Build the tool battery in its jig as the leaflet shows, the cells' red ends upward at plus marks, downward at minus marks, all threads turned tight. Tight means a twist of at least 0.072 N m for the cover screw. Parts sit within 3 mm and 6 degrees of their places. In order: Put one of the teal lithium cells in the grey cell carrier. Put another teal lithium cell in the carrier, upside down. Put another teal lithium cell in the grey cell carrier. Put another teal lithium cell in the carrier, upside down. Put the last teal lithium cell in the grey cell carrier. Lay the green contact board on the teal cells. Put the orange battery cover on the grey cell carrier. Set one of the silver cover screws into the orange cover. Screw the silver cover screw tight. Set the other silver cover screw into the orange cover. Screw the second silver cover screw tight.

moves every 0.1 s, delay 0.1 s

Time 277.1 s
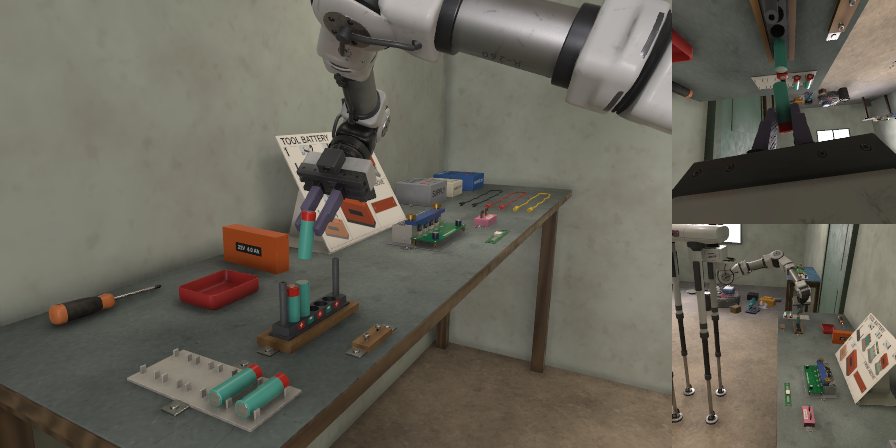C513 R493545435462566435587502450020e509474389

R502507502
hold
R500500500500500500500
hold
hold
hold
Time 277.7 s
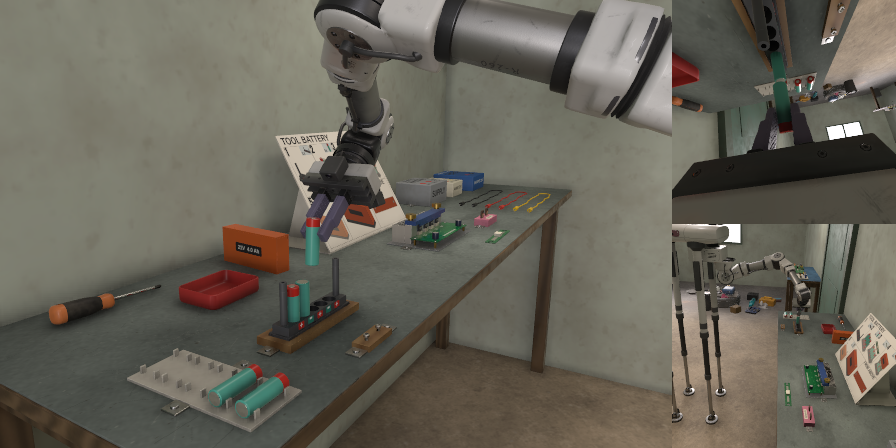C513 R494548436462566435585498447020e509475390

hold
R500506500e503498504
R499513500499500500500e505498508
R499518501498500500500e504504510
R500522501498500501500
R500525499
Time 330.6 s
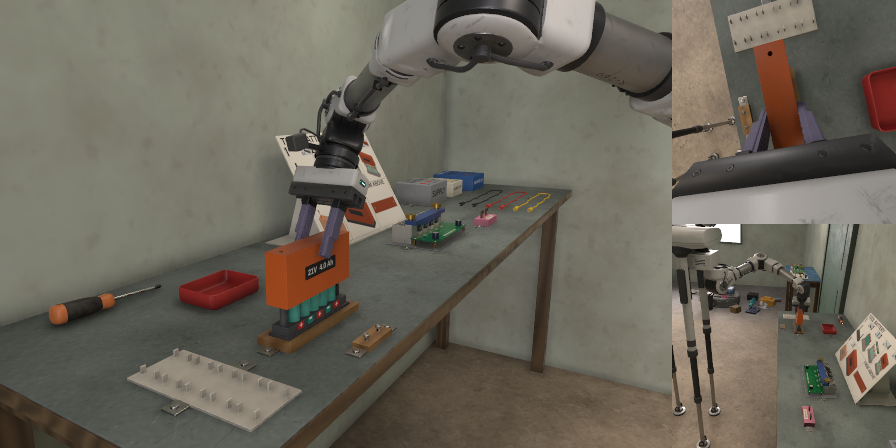C513 R492556436477589460415502553037e535478377

R500513500
R500509500
R500507500
R501506500
R500506500
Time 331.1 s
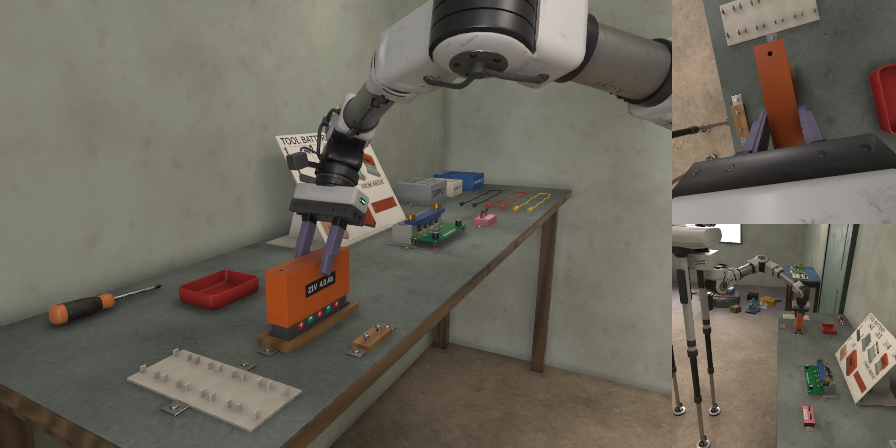C513 R493561436477589460415501553037e535481378

R500505500
R500503500
hold
hold
R500502500
R500504500
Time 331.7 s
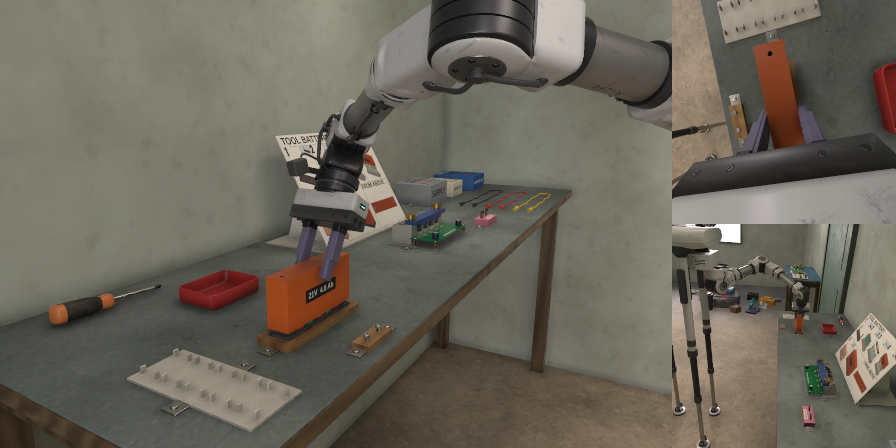C513 R493563436477589460415501553037e534482378

R500504500
R500503500500499500513
hold
R500501500500500500500
hold
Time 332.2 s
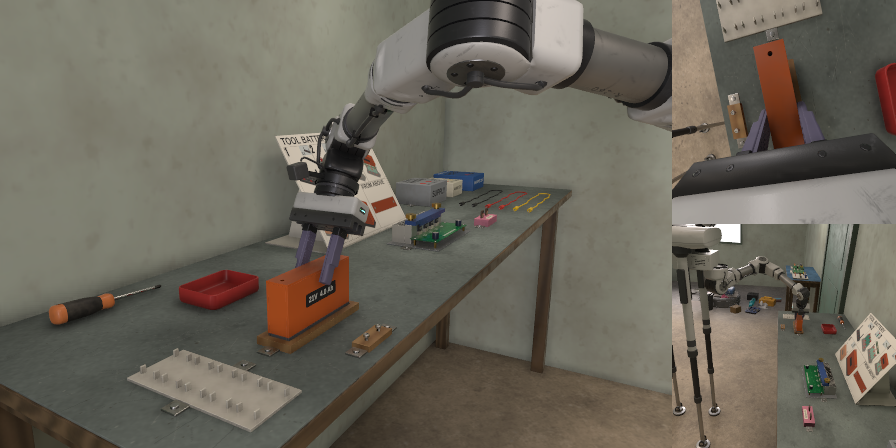C513 R493564436477589460415501553040e534483378

hold
hold
R500498500
R500489500
R500478500
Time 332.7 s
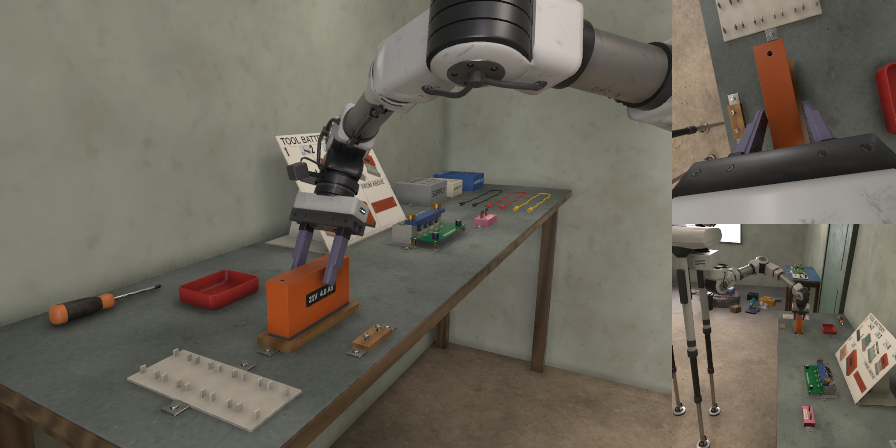C513 R493563436477589460415501553050e534482378

R501466500
R505459498
R515457493504498498500
R527462488509496496468
R538485483514493494500
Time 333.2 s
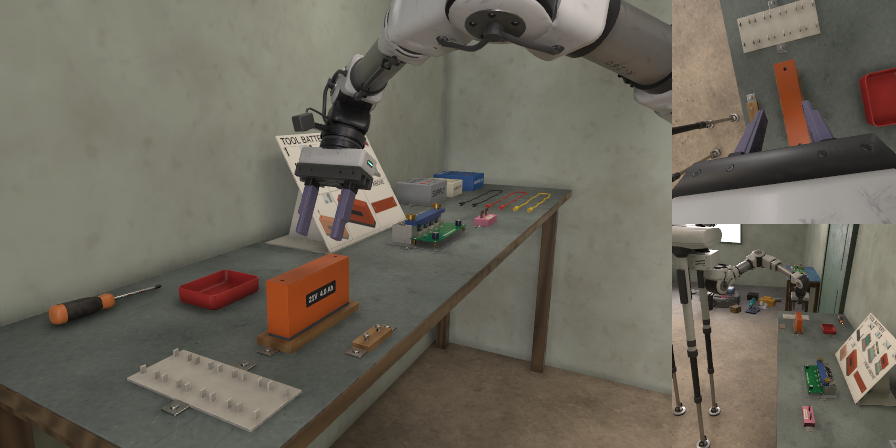C513 R498543434480592465414500551050e541471370

R544512481517491493500e521514448
R538534484518490491500e517532450
R528543488518490490500
R518545493515492491500
R510541496512494493500
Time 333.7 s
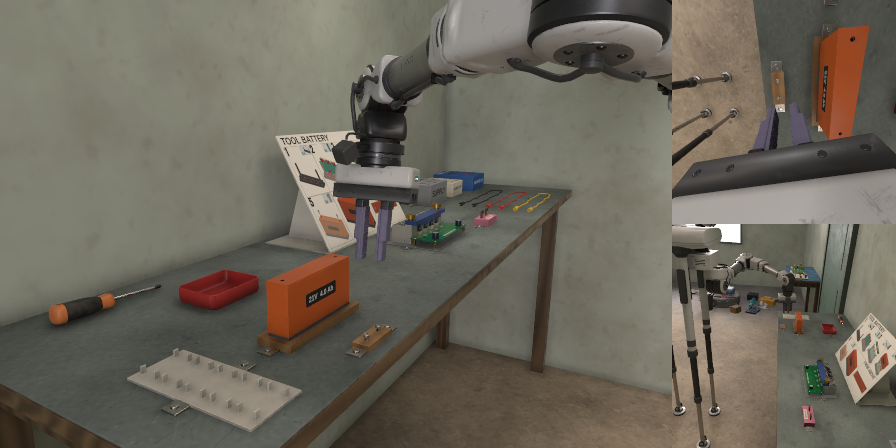C513 R515557427496600493407499536018e550485347

R505535498508495495500
R502528499505496497500
R501521500
R501515500501500499500
hold
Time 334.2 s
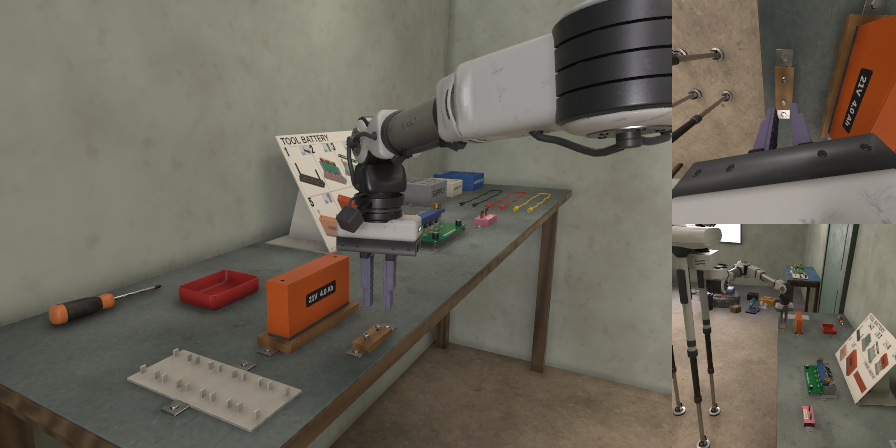C513 R517571426502600502405501531018e551495344

R500502500
hold
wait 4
R500505500
R500510501
R500513501
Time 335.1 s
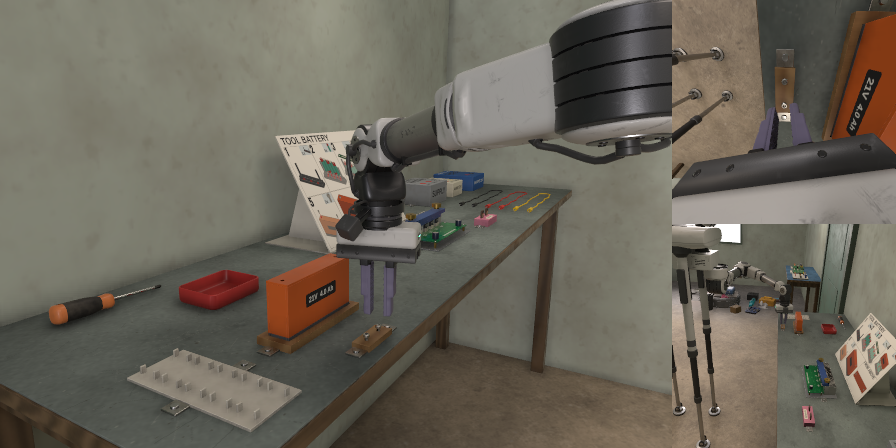C513 R517573427502600502405502531018e550496344

R500512501500500501500
R500509500
R500506500
hold
R500501500
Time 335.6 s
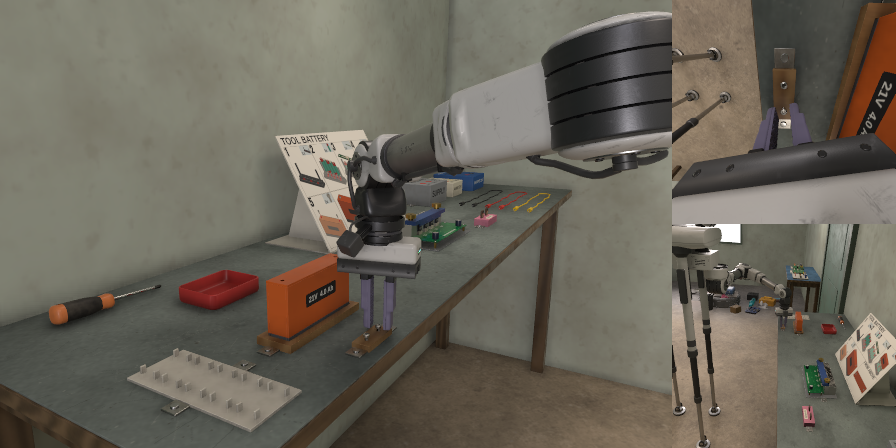C513 R517578427501600502405501531018e550498344

R500500500500500500482
hold
hold
hold
hold
hold
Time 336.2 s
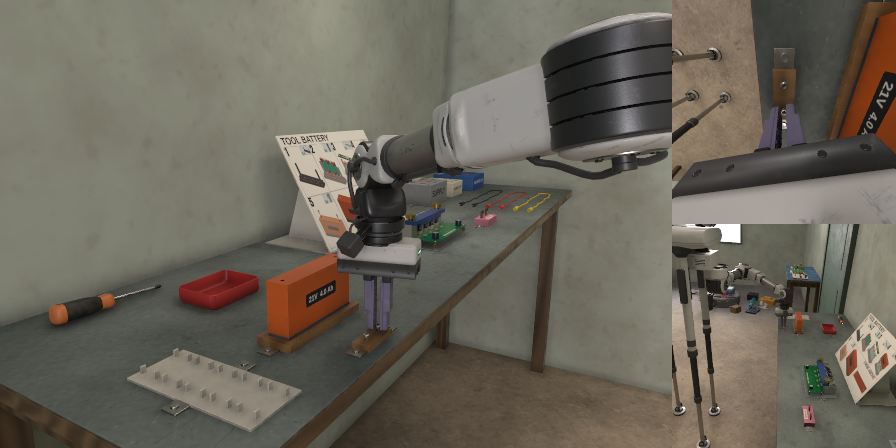C513 R517578427501600502405501531008e550498344

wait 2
R500490500
R499479501500499500500
R498469502500497500500
R497463505500494500500
R492458513500490500500
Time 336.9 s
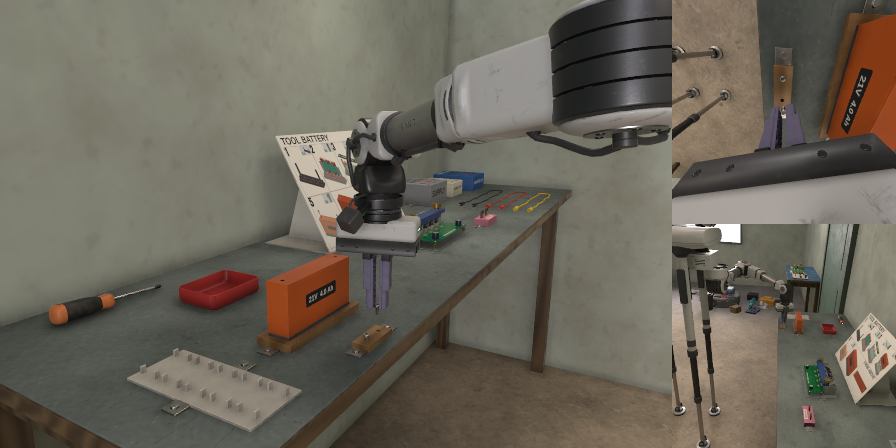C513 R516566428501600502404501526008e551492344

R486457522500488499500
R482464529500488499500
R479474533500490500500
R479485533500493501500
R481492531500496500500
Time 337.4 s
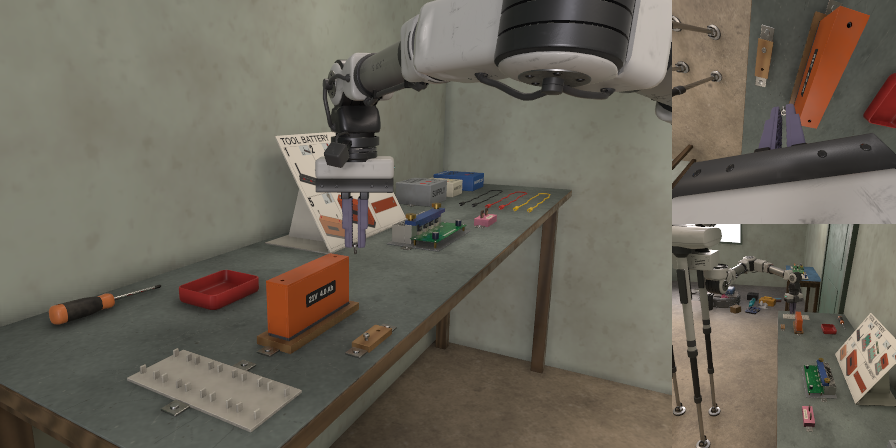C513 R507549442502600501400502508008e542484359

R484499525500498500500
R488505520
R493509512
R497510504e497509503
R499507500
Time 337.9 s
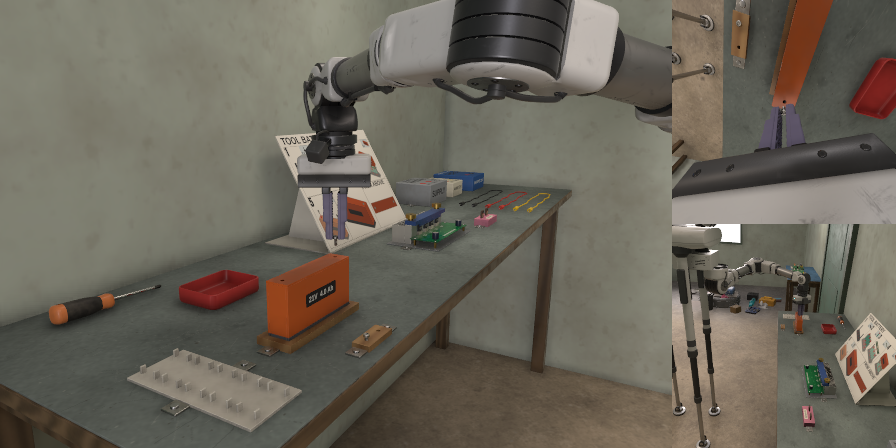C513 R501552451503600501400503506008e537486368

hold
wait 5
R500501500
R500502500
R500503500
R500504499
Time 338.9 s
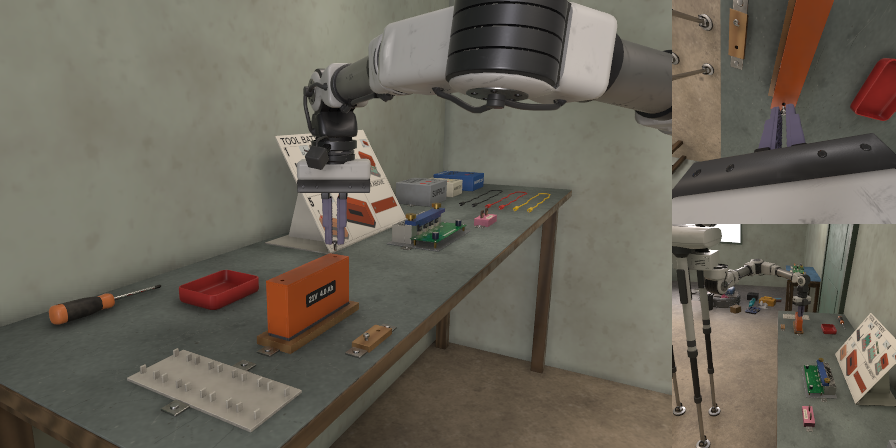C513 R501553451503600501400502506008e537487368

R500504499
R500505500
R500505500
R500505500
R500505500
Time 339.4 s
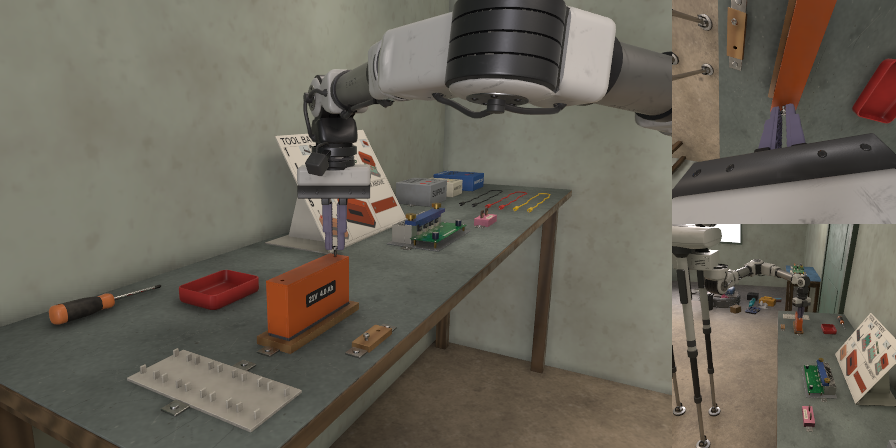C513 R501555451503600501400502506008e537488367

R500505500
R500505500
R500505500
R499504500
hold
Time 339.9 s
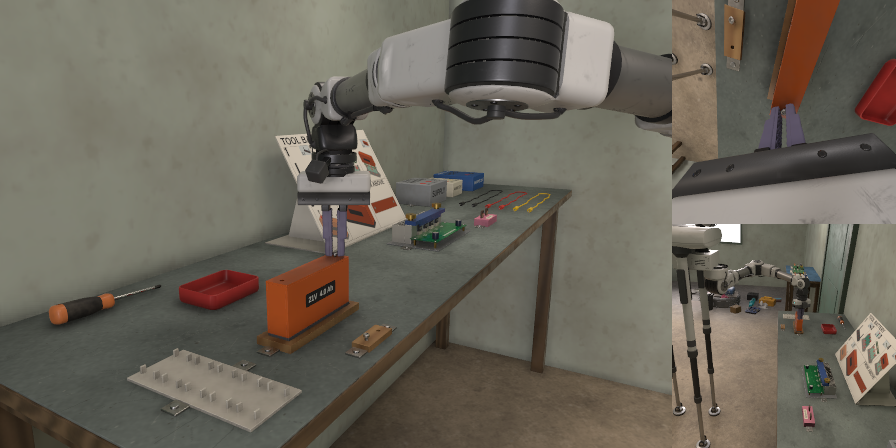C513 R501557451503600502400502506008e537489367

R500501500
hold
hold
hold
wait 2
R499501500500504500500
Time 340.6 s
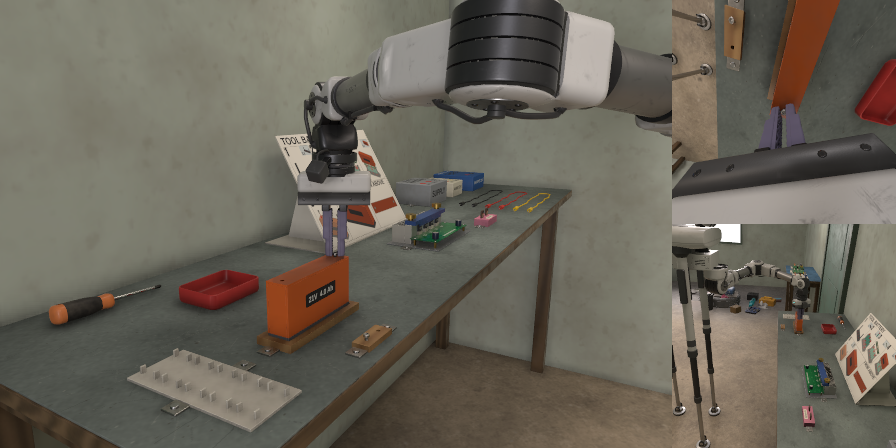C513 R501557451502600502400502506008e537489367

R499501500500524500500
R499501500500545501500
R499501500500556501500
R499501500500559501500
R499501501500560500500
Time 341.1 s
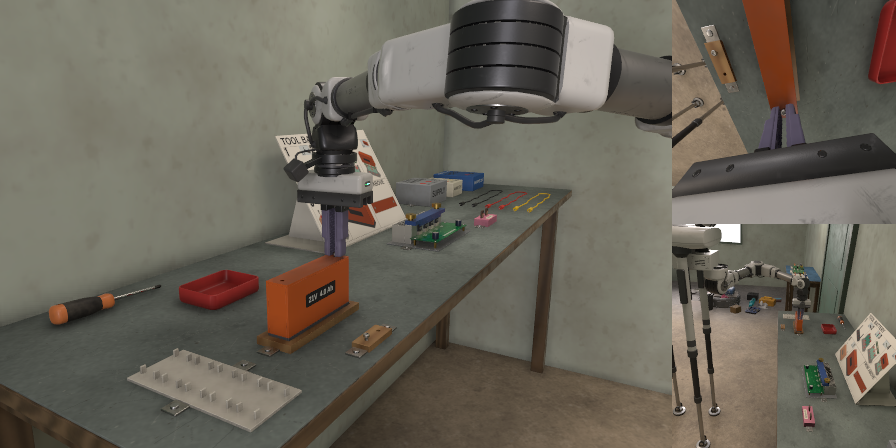C513 R501557451502600502424501565008e537491367

R500501500500560500500e499508500
R500501500500560501500
R500501500500560501500
R500501501500559500500
R500501501500559500500
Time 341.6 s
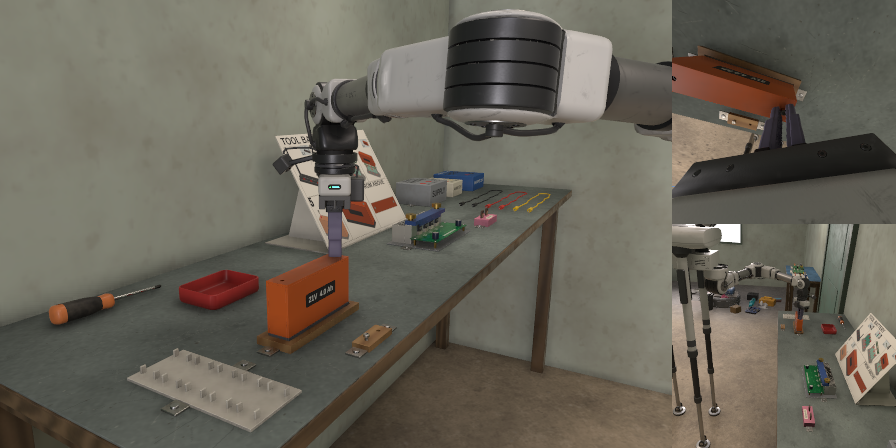C513 R501557451502600501522498597008e536494367

R500501501500560500500
R501501500500560500500e499508501
R501501500500559500500
R501501500500559500500
R501501500500559500500
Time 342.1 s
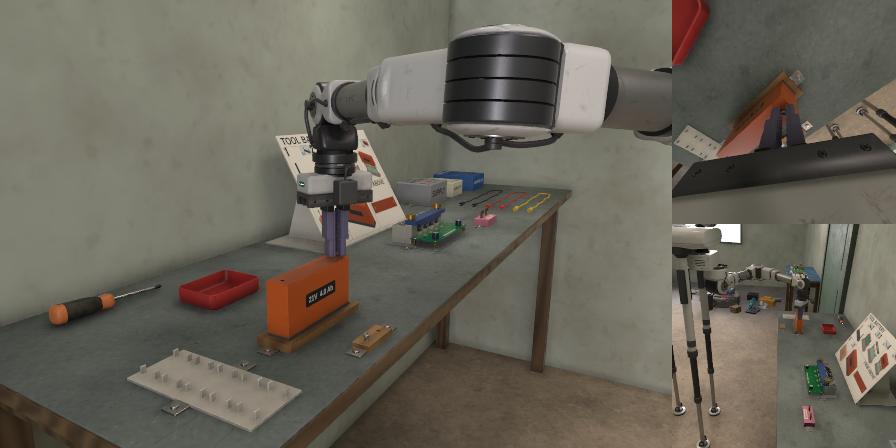C513 R501557451502600501597498526008e536496367

R501501500500559500500
R500501500499559500500
R500501500499559500500
R500501500500559500500
R500501500500559500500e500506499
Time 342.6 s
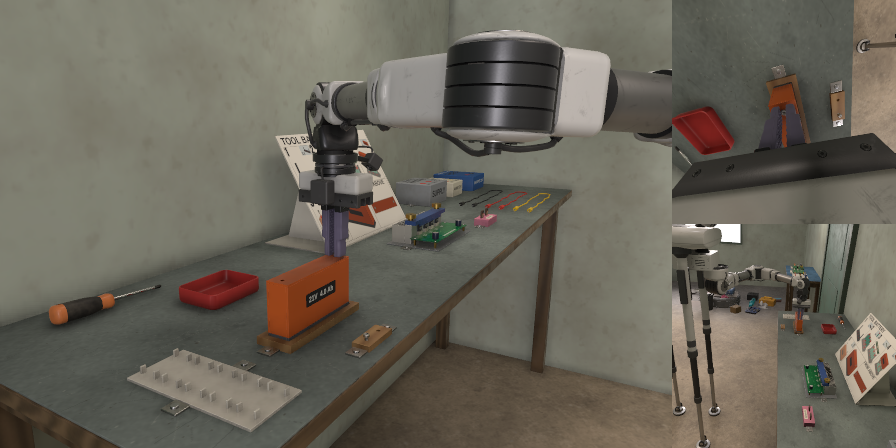C513 R501558451502600501568500427008e536497367

R500501500500559500500
R500501500499559500500
R500501500499559500500
R500501499500559500500
R500500499500559500500
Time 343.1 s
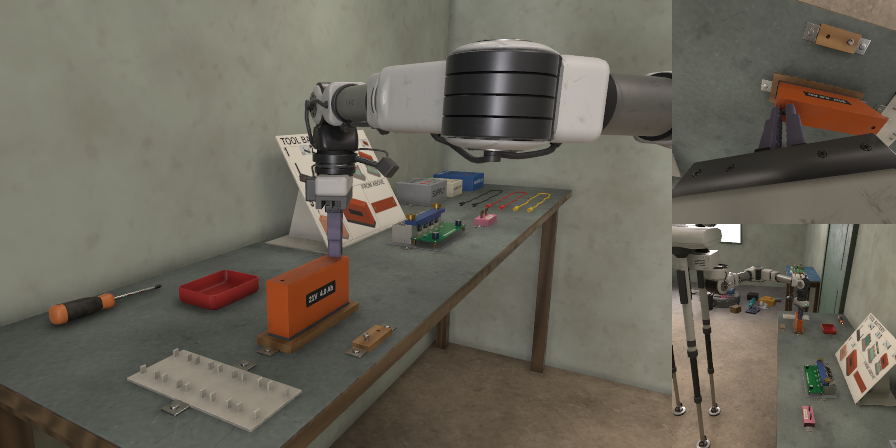C513 R501558451502600501468502405008e536499367

R500500499499555500510e500504500
R499500500499535500506
R499500500500513500500
hold
R500500500
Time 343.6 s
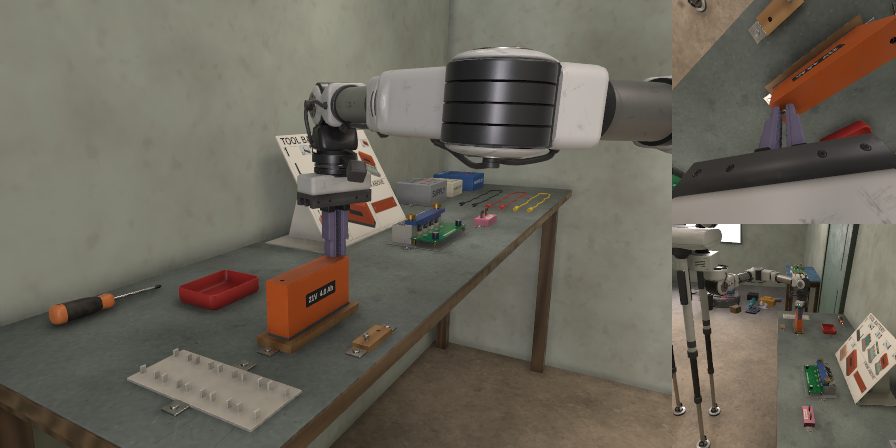C513 R501558450502600501418503443014e536500367

hold
R500500500500496500500
R500500500500476500500
R500500500500454500500
R500500500500443500500
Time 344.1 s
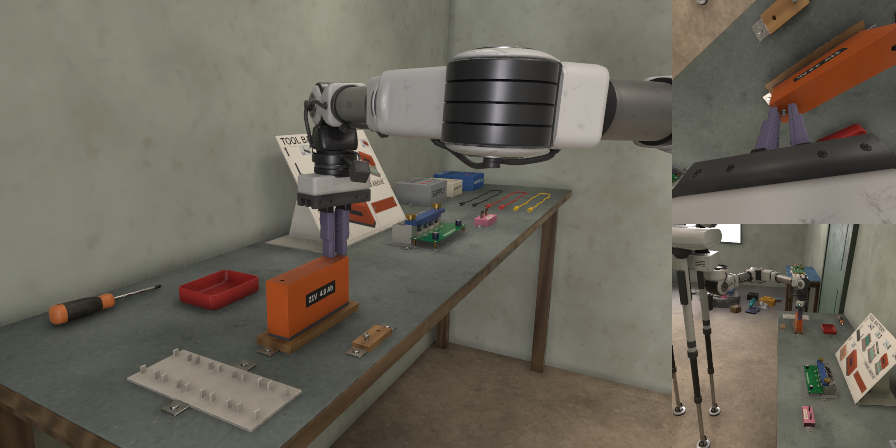C513 R501558450502600501433502425014e536499367

R500500500500440500500
R501500500500440500500
R501500500500440500500
R500500500500440500500e500502499
R500500500500440500500
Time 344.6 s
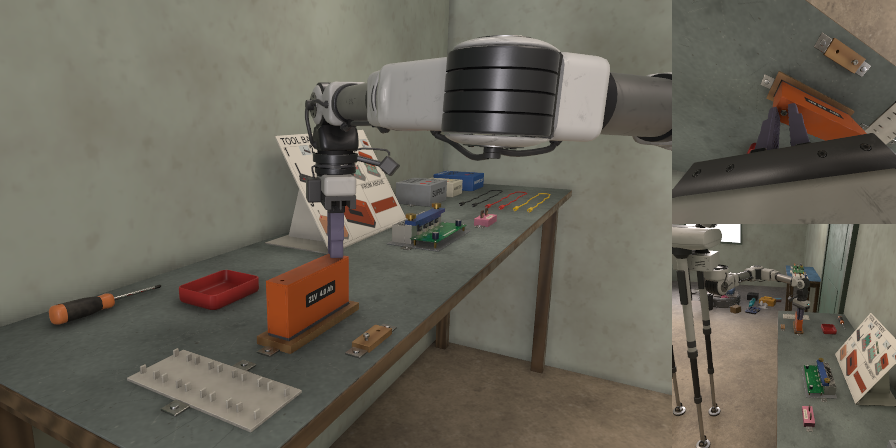C513 R501558450502600501535500406014e536498367

R500501500501441500500
R500501500500441500500
R500500500500440500500
R500500500500440500500
R500500500501440500500
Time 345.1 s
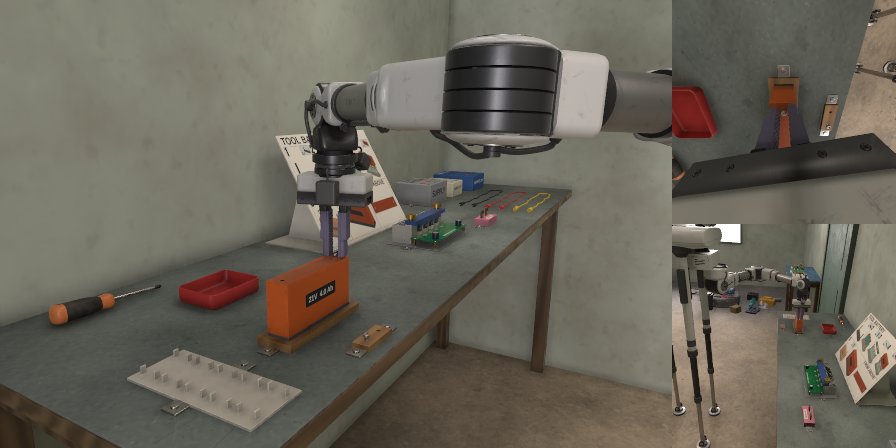C513 R501558451502600501599498488014e536497367

R500499500501440500500
R500500500500441500500
R500500500500441500500
R499500501500440500500
R499500500500440500500
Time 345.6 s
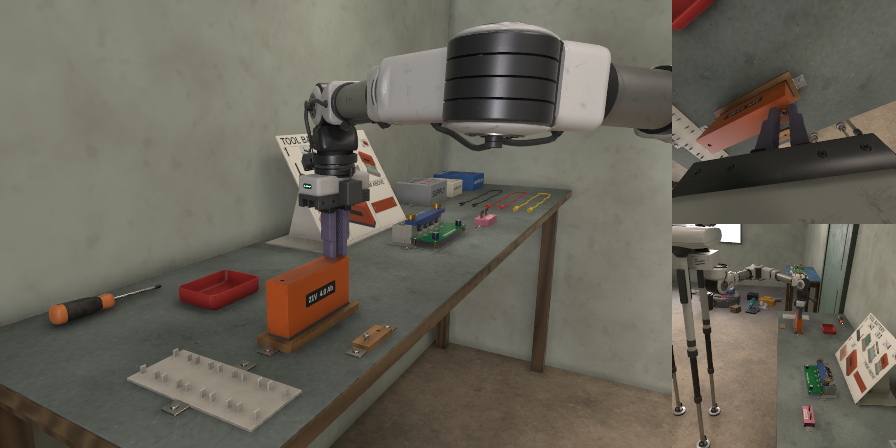C513 R501558451502600501556498583014e536495367

R500500500500440500500
R500500500500440500500
R500500500500440500500
R500500500500441500500
R500500500500441500500
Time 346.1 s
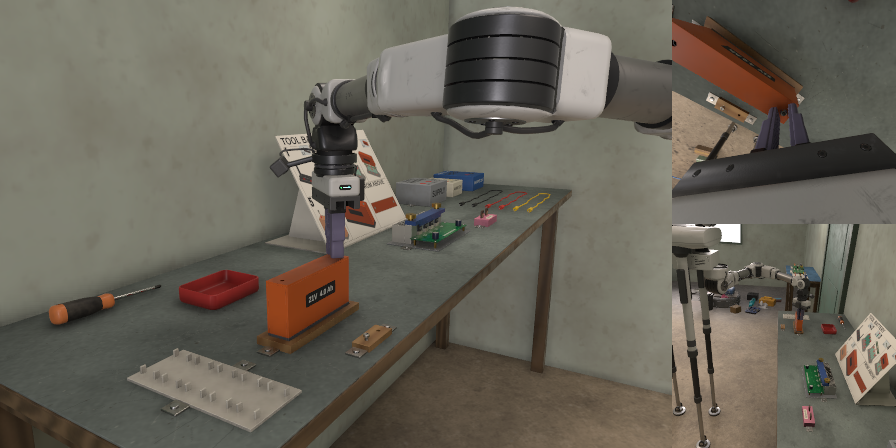C513 R501558451502600501452500588014e536491367

R500500500500440500500
R500499500500440500500e501497499
R500499500500444500486
R500500500500465500500
R500500500500487500500
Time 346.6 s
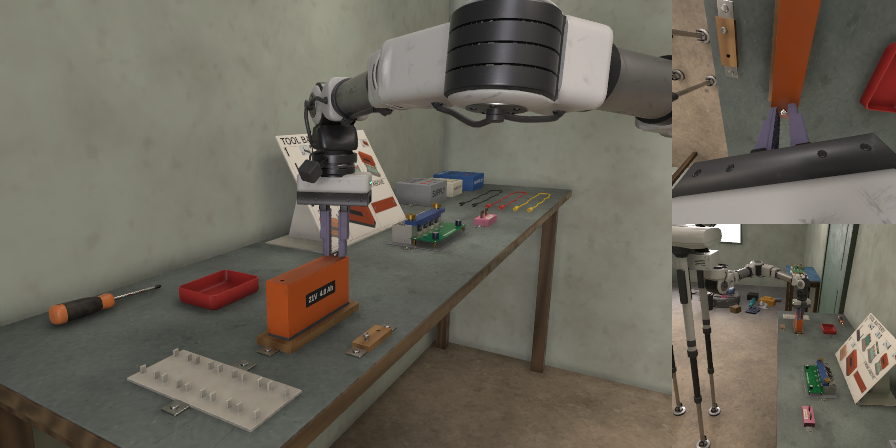C513 R501558451502600501400502503014e537489368

hold
hold
hold
hold
hold
R500500500500524500500
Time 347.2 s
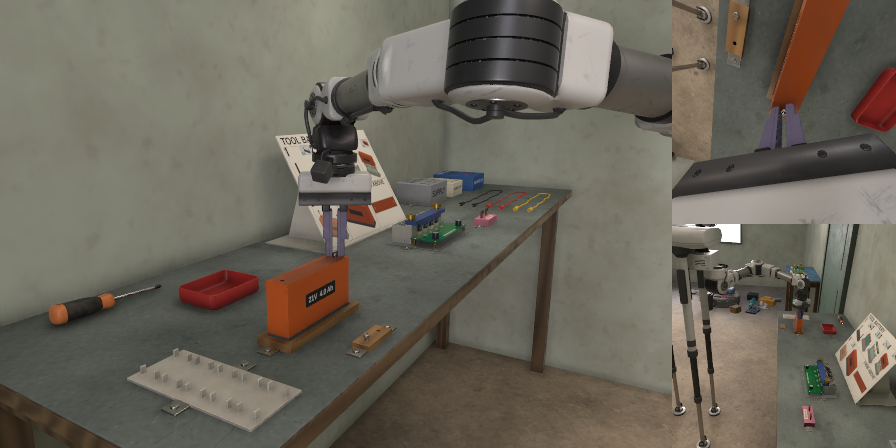C513 R501558451502600501400502499008e537489368

R500500500500549500500
R500500500500559500500
R500500500500559500500
R500500500500560500500
R500500500500560500500
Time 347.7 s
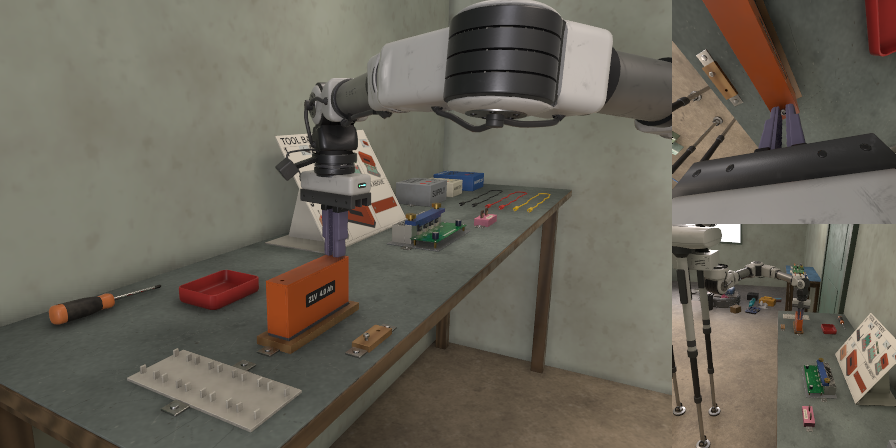C513 R501558451502600501445500583008e536492367

R500500500500560500500e500508498
R500500500500560500500
R500500500500560500500
R500500500500560500500
R501500500500559500500
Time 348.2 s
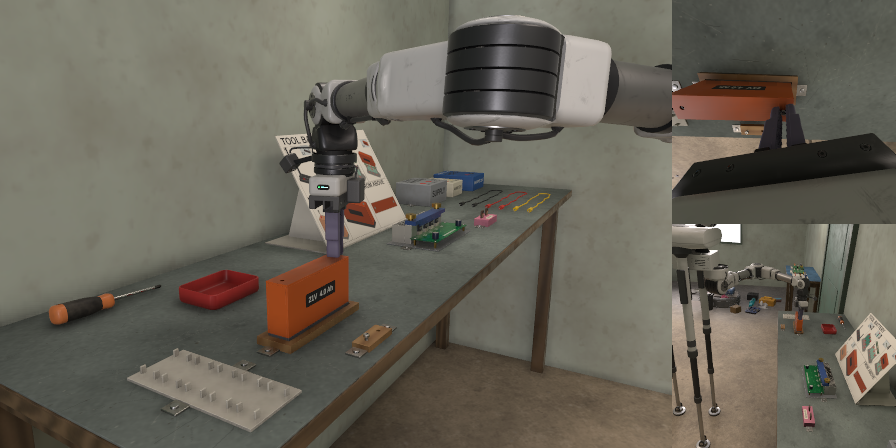C513 R501558451502600501549498587008e536494367

R501500500500559500500
R501500500500560500500
R500500500500560500500e499506501
R500500500500560500500
R500500500500560500500
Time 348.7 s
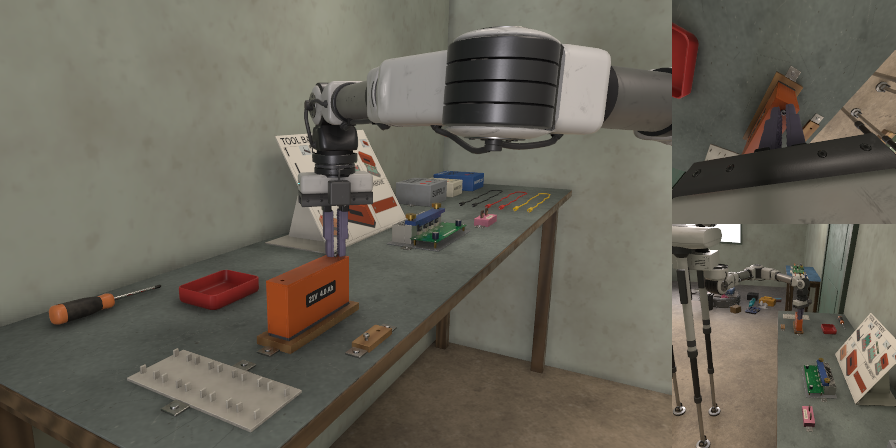C513 R501558451502600501600498496008e536497367

R500500500500560500500
R500500500500560500500
R500500500500560500500
R500500500500560500500e500507499
R500500500500559500500
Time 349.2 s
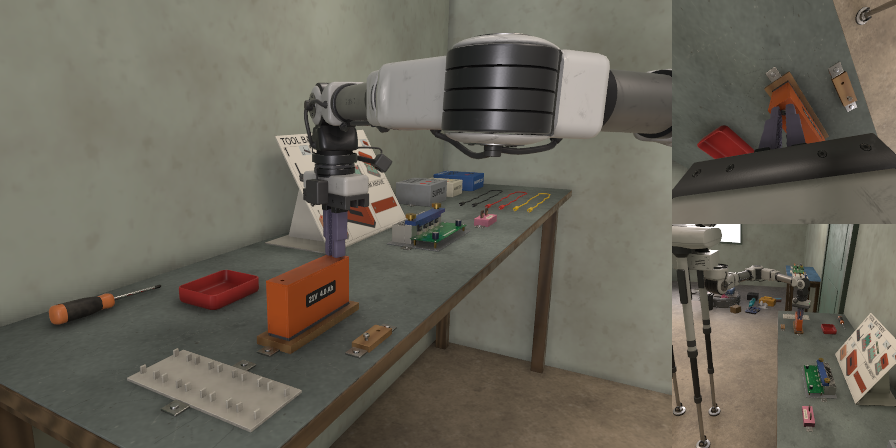C513 R501558450502600501542500409008e536498367

R500500500500559500500
R500500500500560500500
R500500500500560500500
R500500500500560500500
R500500500501556500510
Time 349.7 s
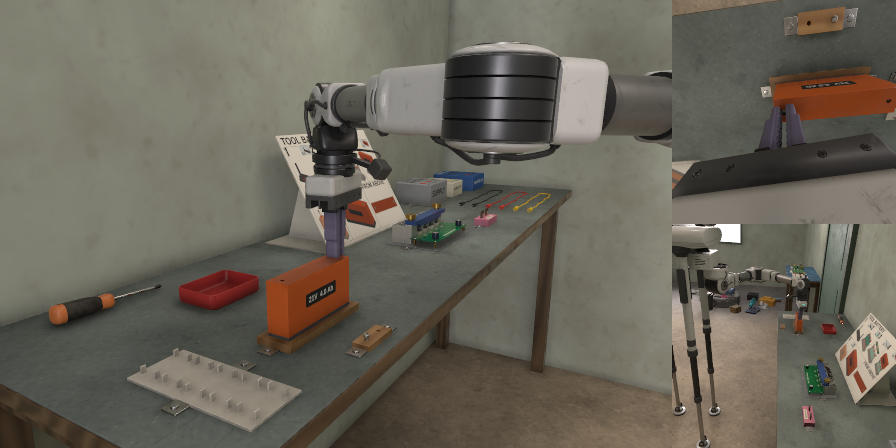C513 R501558451502600501439502421008e536499367

R500500500501535500506
R500500500500513500500
hold
hold
R500500500500500500500
R500500500500496500500
